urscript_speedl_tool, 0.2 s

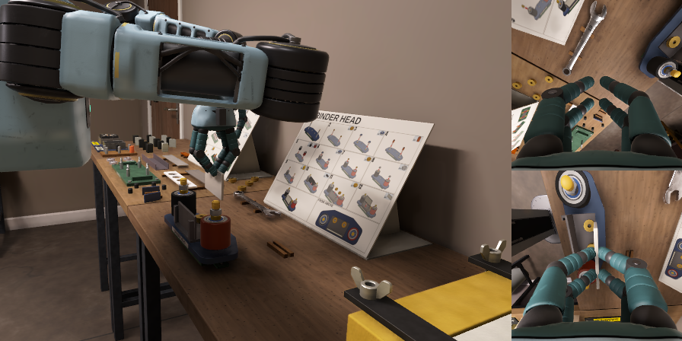R -80 169 793, 1 100 0, 91 -1 41, 0, tips 19 -7 130, 19 7 131, -19 8 130, -19 -6 130. L -67 127 1032, 0 100 0, -49 0 -87, 7, tips 19 12 131, 19 -11 131, -19 -11 131, -19 11 131. Base. Camera 334, 1 21 98, 100 -3 0

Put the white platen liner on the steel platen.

speedl(in_tool([0.008, -0.151, 0.032, -0.01, -0.03, -0.17]), a=5) # right
rq_move(255) # right
set_thumb([0.000, 0.000, 0.000]) # right
set_index([0.000, 0.000, 0.000]) # right
set_middle([0.000, 0.000, 0.000]) # right
set_ring([0.000, 0.000, 0.000]) # right
speedl(in_tool([0.000, 0.000, 0.000, 0.00, 0.00, 0.00]), a=5) # left
rq_move(240) # left
set_thumb([0.000, 0.000, 0.000]) # left
set_index([0.000, 0.000, 0.000]) # left
set_middle([0.000, 0.000, 0.000]) # left
set_ring([0.000, 0.000, 0.000]) # left
set_base([0.000, 0.000, 0.00])
